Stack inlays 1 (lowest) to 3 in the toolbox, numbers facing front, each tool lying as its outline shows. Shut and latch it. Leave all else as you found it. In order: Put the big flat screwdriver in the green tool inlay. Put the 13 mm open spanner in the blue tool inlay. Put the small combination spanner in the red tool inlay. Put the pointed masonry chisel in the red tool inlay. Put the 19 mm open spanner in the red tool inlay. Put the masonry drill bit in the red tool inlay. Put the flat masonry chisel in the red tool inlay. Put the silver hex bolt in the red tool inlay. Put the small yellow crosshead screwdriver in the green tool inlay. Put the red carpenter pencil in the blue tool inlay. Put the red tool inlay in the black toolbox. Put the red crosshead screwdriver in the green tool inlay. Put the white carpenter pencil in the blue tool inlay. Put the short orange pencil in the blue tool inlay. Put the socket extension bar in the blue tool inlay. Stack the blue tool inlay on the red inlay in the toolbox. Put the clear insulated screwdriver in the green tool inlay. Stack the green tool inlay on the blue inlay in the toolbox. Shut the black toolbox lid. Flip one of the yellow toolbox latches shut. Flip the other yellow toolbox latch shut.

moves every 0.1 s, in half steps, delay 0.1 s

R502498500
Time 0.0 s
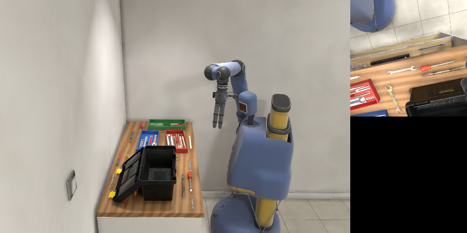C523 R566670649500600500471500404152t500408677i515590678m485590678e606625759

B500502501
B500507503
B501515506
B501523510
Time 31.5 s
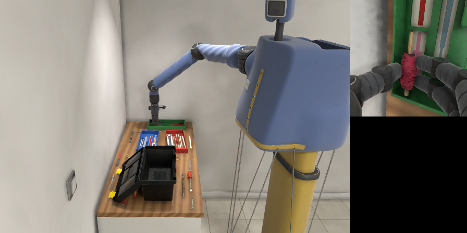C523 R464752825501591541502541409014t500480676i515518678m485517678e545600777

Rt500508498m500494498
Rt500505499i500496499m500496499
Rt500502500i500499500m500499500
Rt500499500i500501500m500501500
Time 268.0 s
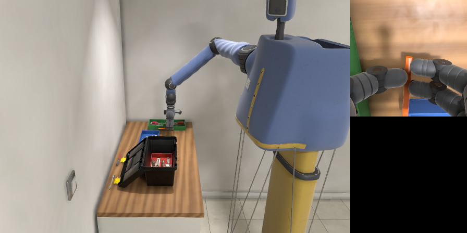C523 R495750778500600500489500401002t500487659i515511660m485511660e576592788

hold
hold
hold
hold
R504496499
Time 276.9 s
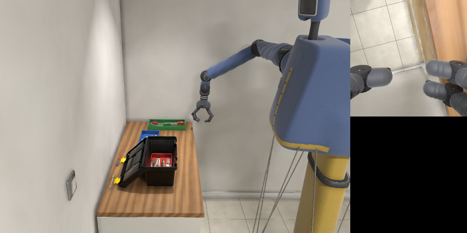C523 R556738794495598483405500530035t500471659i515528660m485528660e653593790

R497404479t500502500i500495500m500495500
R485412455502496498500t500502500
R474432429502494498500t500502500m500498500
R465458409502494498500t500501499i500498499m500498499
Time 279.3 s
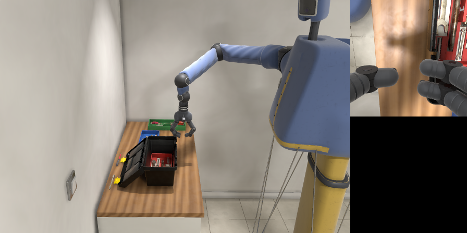C523 R513716674500600497400500504024t500476659i515523660m485523660e567596757

R471498408504494501500e419488427
R478498427502496500500e435474438
R484496451502496500500e458480458
R492494474
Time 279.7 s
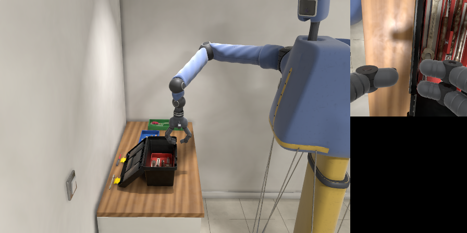C523 R506716656500600500400500499024t500476659i515523660m485523660e552591743

hold
hold
hold
hold
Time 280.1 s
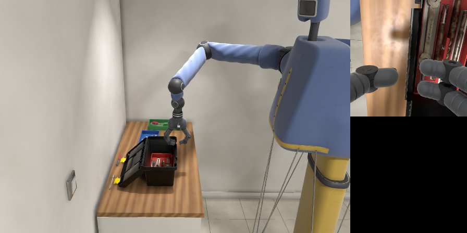C523 R506716654500600500400500499024t500476659i515523660m485523660e552591743

hold
hold
R502498498
hold
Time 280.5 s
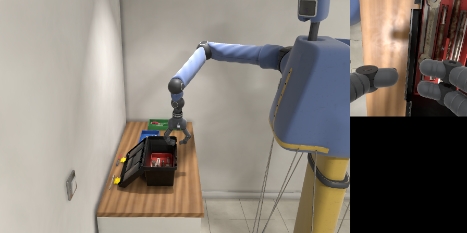C523 R506716654500600500400500499024t500476659i515523660m485523660e552592743

hold
hold
R502514498
R502528498
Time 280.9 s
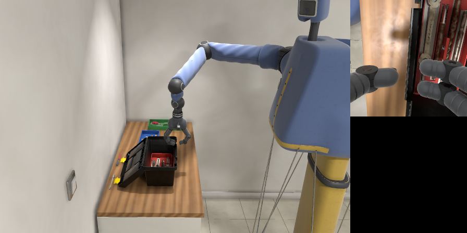C523 R506716654500600500400500499024t500476659i515523660m485523660e552592742

R502534498
R502534500
R504536501
R504534501
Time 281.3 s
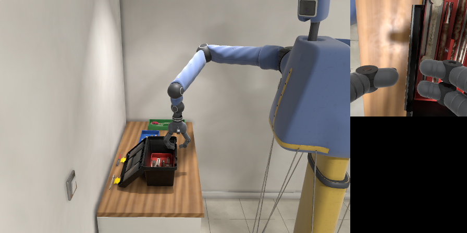C523 R506724655500600500400500499024t500476659i515523660m485523660e552598742

R502530500e502520498
R502526498e500512498
R502516498
hold
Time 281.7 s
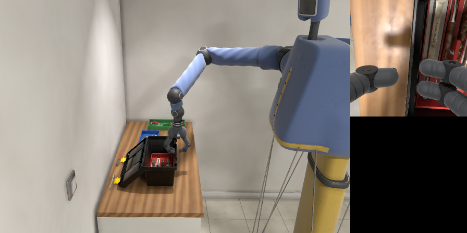C523 R506732655500600500400500499024t500476659i515523660m485523660e551601741

hold
Rt500504500i500496501m500496500
Rt500505500m500495500
Ri500495500m500495500
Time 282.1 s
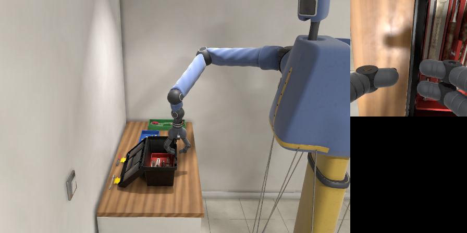C523 R506732655500600500400500499021t500478659i515521660m485521660e552601741

Rt500504500i500500499m500500499
Ri500501499m500501499
Rt500503500
Rt500503500
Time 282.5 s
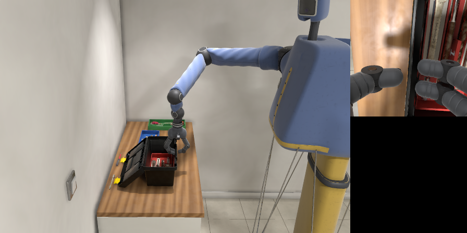C523 R506732655500600500400500499016t500482659i515521660m485521660e552601741

Rt500503500
Rt500503500
Rt500503500
Rt500503500
